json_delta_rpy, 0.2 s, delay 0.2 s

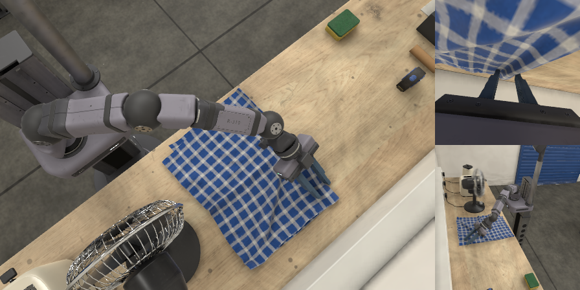R 636 483 19, 77 17 -61, -21 98 0, 40. Camera 536 183 926, -20 16 -97, 63 78 0

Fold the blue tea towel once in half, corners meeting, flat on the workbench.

{"arm": {"position": {"x": 1.1, "y": 4.3, "z": 0.2}, "rotation": {"roll": -0.2, "pitch": -0.2, "yaw": 0.0}, "grip": 0.20}}
